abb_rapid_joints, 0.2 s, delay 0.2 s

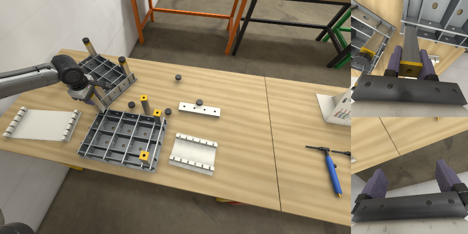R joints -33 127 15 102 119 -63 20, 480 -450 310, 0 0 -100, 0 -100 0, 94. L joints 104 79 -120 104 83 -73 -53, 444 515 181, 6 8 -100, -98 -20 -7, 32. Torso joints 377. Base. Head 23 60. Camera 221 26 710, 46 19 -87, 39 -92 0
T_ROB_R: MoveAbsJ [-32.7,127.4,14.6,101.6,118.7,-63.3,20.2], vmax, fine, tool0;
T_ROB_R: g_MoveTo 94.0;
T_ROB_L: MoveAbsJ [104.1,79.5,-119.8,103.6,83.0,-72.9,-53.0], vmax, fine, tool0;
T_ROB_L: g_MoveTo 31.7;
Set_torso [377.5];
Set_base [0.0,0.0,0.0];
Set_head [23.0,60.2];

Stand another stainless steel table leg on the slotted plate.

T_ROB_L: MoveAbsJ [103.6,79.1,-119.8,103.3,82.9,-72.5,-53.1], vmax, fine, tool0;
T_ROB_L: g_MoveTo 0.0;
Set_base [0.0,-0.2,0.0];
